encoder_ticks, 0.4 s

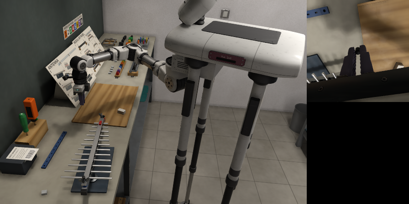R joints 25 96 -85 104 96 -93 -126, 683 229 157, 1 1 -100, 42 -91 0, 10. Torso joints 683. Base. Camera -182 1115 917, 38 -76 -53, -88 -47 4
2332,3135,1085,3229,3141,988,617,10,683,0,0,2048

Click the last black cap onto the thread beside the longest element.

2343,3160,1135,3394,3202,971,751,0,684,0,0,2048
